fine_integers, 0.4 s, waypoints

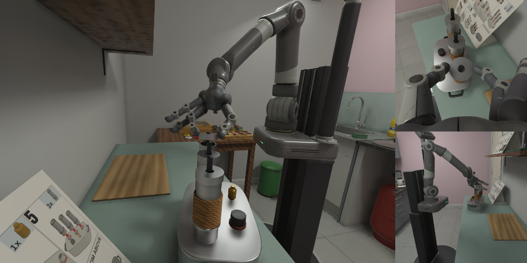R 421 351 288, 14 71 -69, 98 -20 0, 51, tips 0 -38 176, 30 125 156, 0 36 176, -30 125 156. Base. Camera 446 896 419, 2 -97 -24, -100 -3 4
42090,35120,28814,-19348,-15782,-8300,5084,0,-3791,17649,3034,12518,15649,0,3623,17613,-3034,12504,15647,0,0,0

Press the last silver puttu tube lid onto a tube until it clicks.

42071,35012,27448,-19406,-15746,-8230,3630,0,-3352,17583,3034,12463,15604,0,2964,17566,-3034,12493,15643,21,2,7
